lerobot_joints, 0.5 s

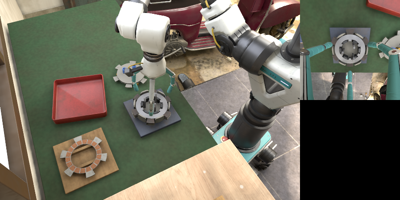R joints 7 134 18 118 -50 73 -13, 465 -251 103, 0 0 -100, -69 -72 0, 123, tips 0 -68 200, 59 34 200, -59 34 200. Torso joints 135. Camera 808 129 787, -39 -44 -81, -77 64 2
{"j1.pos": 6.7, "j2.pos": 134.0, "j3.pos": 17.7, "j4.pos": 118.0, "j5.pos": -50.1, "j6.pos": 73.0, "j7.pos": -13.0, "grip.pos": 70, "thumb_x.pos": 0.0, "thumb_y.pos": -67.6, "thumb_z.pos": 199.9, "index_x.pos": 58.9, "index_y.pos": 34.0, "index_z.pos": 199.8, "middle_x.pos": -59.1, "middle_y.pos": 33.9, "middle_z.pos": 199.8, "t1.pos": 135.0}

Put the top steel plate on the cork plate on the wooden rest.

{"j1.pos": 4.5, "j2.pos": 133.5, "j3.pos": 16.5, "j4.pos": 119.8, "j5.pos": -52.6, "j6.pos": 69.2, "j7.pos": -11.7, "grip.pos": 71, "thumb_x.pos": 0.0, "thumb_y.pos": -67.9, "thumb_z.pos": 199.9, "index_x.pos": 59.1, "index_y.pos": 34.3, "index_z.pos": 199.4, "middle_x.pos": -59.9, "middle_y.pos": 34.6, "middle_z.pos": 199.5, "t1.pos": 135.0}
